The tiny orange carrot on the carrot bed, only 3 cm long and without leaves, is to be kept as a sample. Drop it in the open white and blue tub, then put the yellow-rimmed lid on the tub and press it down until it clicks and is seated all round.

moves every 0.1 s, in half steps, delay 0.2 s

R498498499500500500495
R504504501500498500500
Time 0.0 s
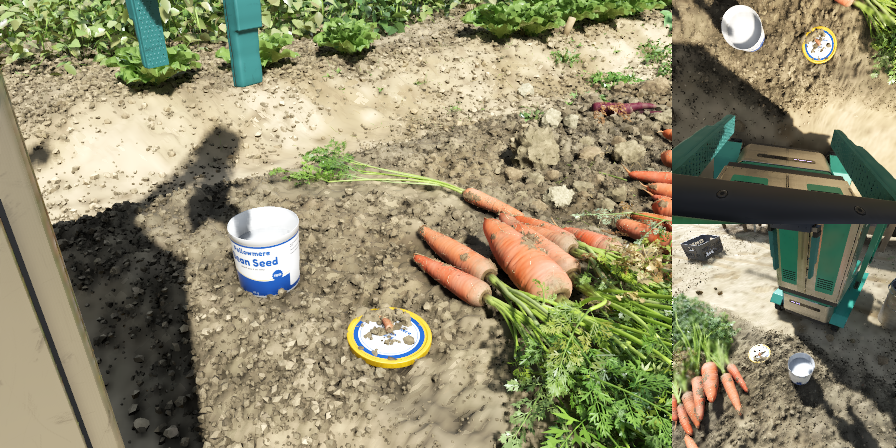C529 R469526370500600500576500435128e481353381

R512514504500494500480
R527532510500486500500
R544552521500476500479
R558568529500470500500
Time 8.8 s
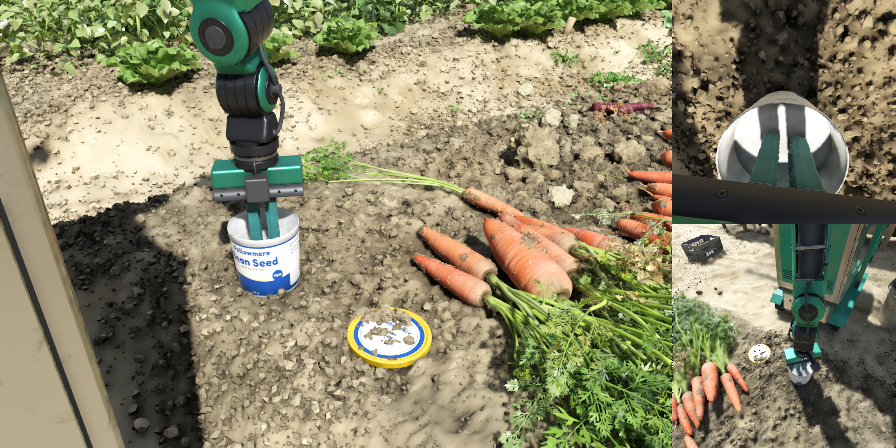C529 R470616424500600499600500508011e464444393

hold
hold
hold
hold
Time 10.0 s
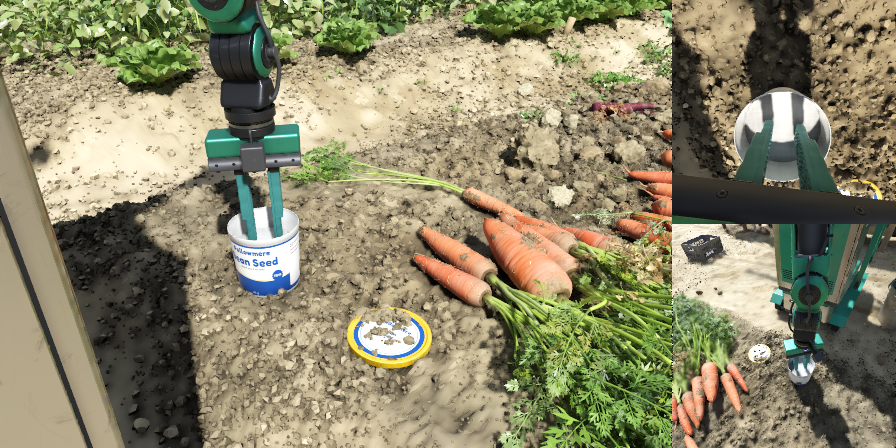C529 R470600424500600501600500508029e466430396

R561456449e554472485
R578488436497500500540e566504475
R586510429499500502530
R586518429500500500534
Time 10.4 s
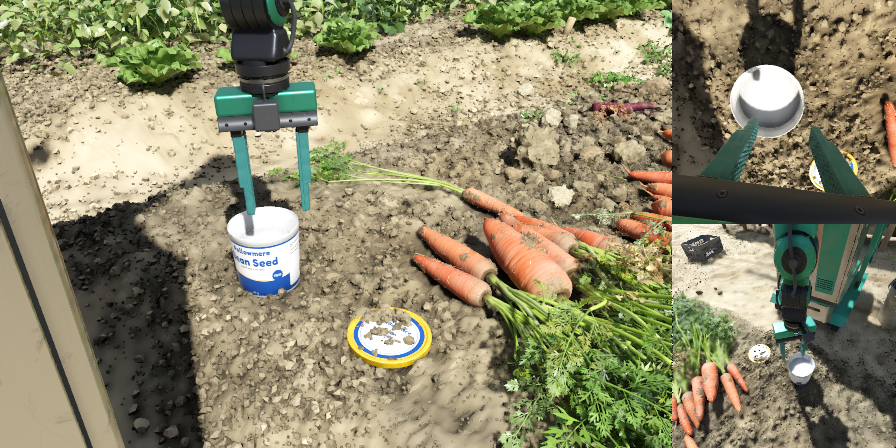C529 R479586416501600500600499508081e473413397

R585526431
R578532436
R581542436
R573552440
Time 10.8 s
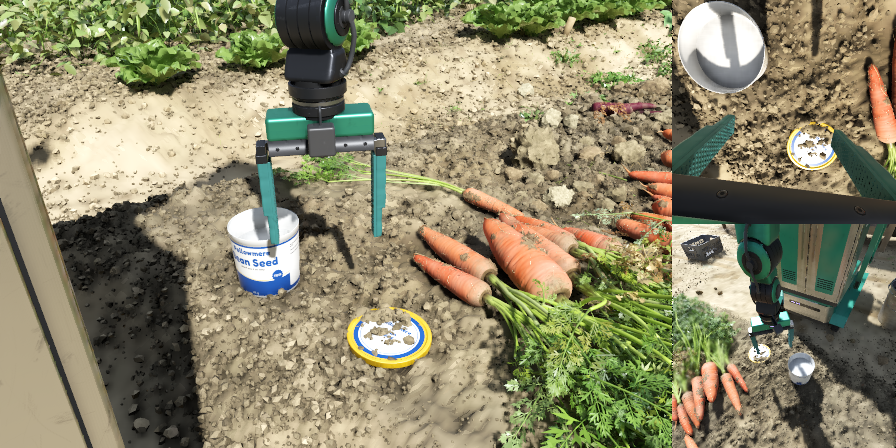C529 R497591402500600500600500508128e486415391

R565558447
R554556455
R533542473
R520528483
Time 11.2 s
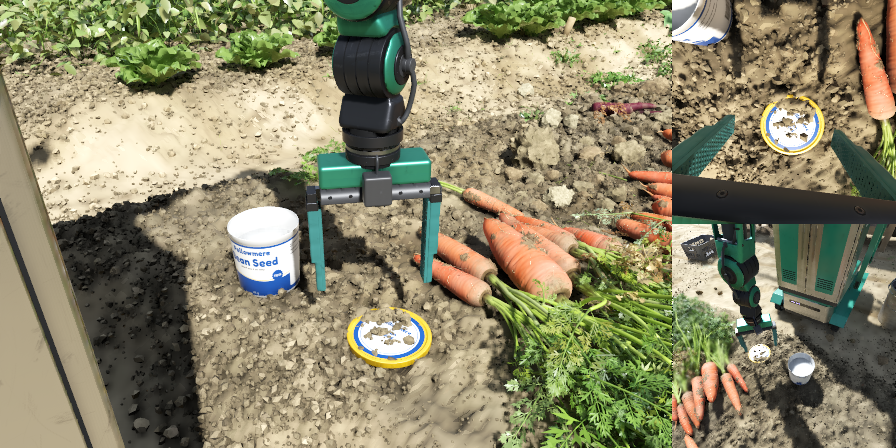C529 R511602390500600500600500508128e496426384

hold
R502502497
hold
hold
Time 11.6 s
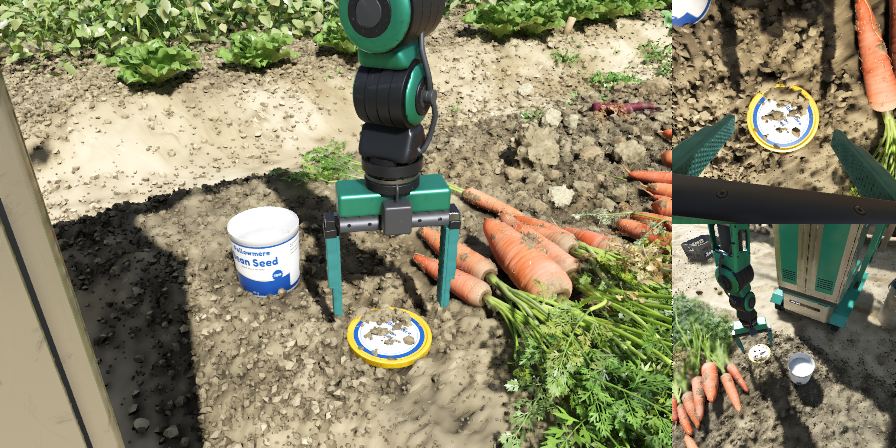C529 R515608387500600500600500508128e499434379

R498506499
R500516500
R498534499
R499544502
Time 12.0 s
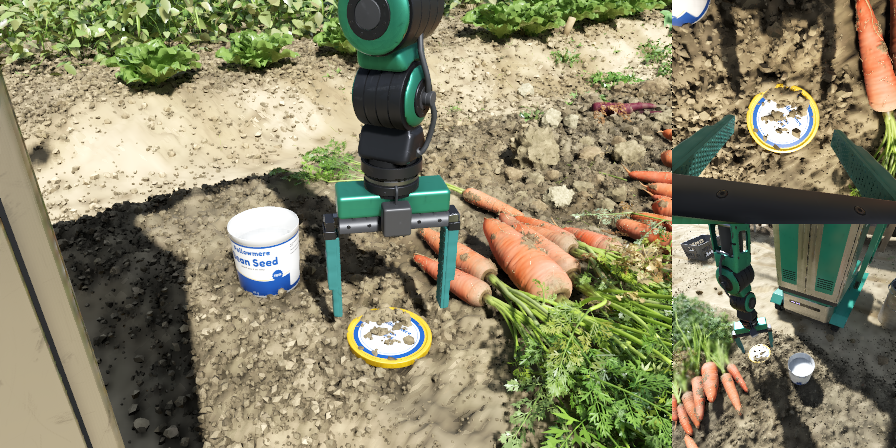C529 R515609387500600500600500508128e499434379

R497546498
R500536500
R500526500
R498518499
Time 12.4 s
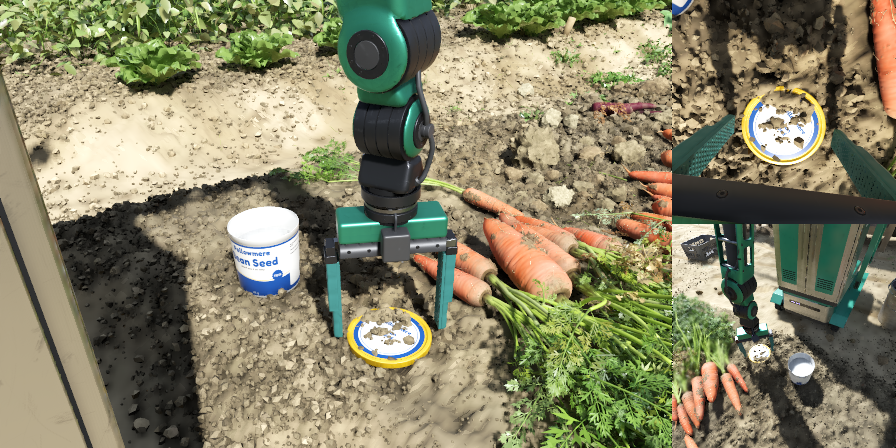C529 R515618387500600500600500508128e498443377

R500508500
hold
R500498500500500500481
hold
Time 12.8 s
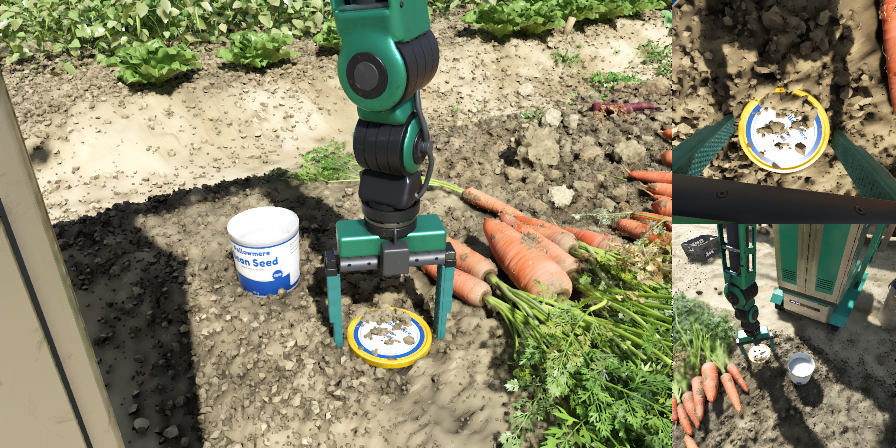C529 R515621387500600500600500508128e497448375

hold
hold
hold
hold
